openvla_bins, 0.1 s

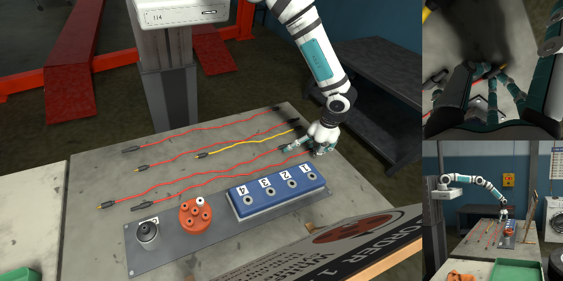R 410 34 812, 7 63 77, 39 69 -61, 18, tips 0 -19 147, 113 -37 129, 10 13 148, -9 13 147, -113 -37 129. Base. Camera 637, 2 -66 -75

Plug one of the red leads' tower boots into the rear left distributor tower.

128 128 128 128 128 128 16 128 133 126 127 128 129 128 128 127 130 124 127 129 128 129 128 128 128
